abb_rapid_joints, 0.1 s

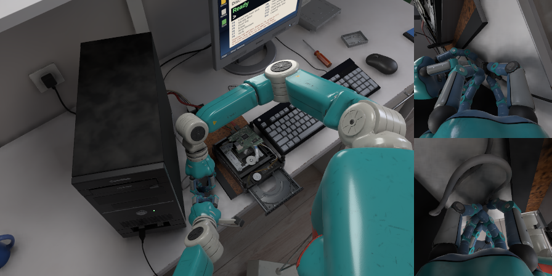R joints 37 57 -41 103 -91 82 70, 398 -245 20, -17 41 -90, -85 40 34, 0, tips 0 -11 120, 17 0 122, 0 -5 110, -15 0 122. L joints 92 6 -106 82 -143 16 -77, 391 -209 30, 15 -73 -67, -73 37 -58, 10, tips 0 19 122, 6 0 116, 0 -4 116, -18 0 122. Torso joints 376. Camera 269 138 937, 14 -52 -84, -99 -16 -7
T_ROB_R: MoveAbsJ [36.9,56.5,-41.3,103.1,-91.1,81.5,70.1], vmax, fine, tool0;
T_ROB_R: g_MoveTo 0.0;
T_ROB_R: Set_thumb [0.0,-10.9,120.3];
T_ROB_R: Set_index [17.3,0.0,122.3];
T_ROB_R: Set_middle [0.0,-4.7,110.2];
T_ROB_R: Set_ring [-14.5,0.0,122.0];
T_ROB_L: MoveAbsJ [91.8,5.6,-106.3,82.0,-143.1,15.9,-77.4], vmax, fine, tool0;
T_ROB_L: g_MoveTo 9.6;
T_ROB_L: Set_thumb [0.0,19.2,121.6];
T_ROB_L: Set_index [5.9,0.0,116.1];
T_ROB_L: Set_middle [0.0,-3.7,115.6];
T_ROB_L: Set_ring [-18.2,0.0,122.0];
Set_torso [375.6];

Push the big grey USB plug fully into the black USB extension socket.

T_ROB_R: MoveAbsJ [36.8,55.9,-41.1,102.3,-89.9,81.5,68.9], vmax, fine, tool0;
T_ROB_R: Set_thumb [0.0,10.0,104.6];
T_ROB_R: Set_index [-20.4,0.0,91.6];
T_ROB_R: Set_middle [0.0,-15.7,101.3];
T_ROB_R: Set_ring [20.5,0.0,91.7];
T_ROB_L: MoveAbsJ [89.6,6.0,-104.8,82.0,-145.5,16.3,-77.7], vmax, fine, tool0;
T_ROB_L: g_MoveTo 0.0;
T_ROB_L: Set_thumb [-1.0,-5.4,105.7];
T_ROB_L: Set_index [-15.1,0.0,98.2];
T_ROB_L: Set_middle [0.0,15.8,98.6];
T_ROB_L: Set_ring [17.0,-6.0,94.0];
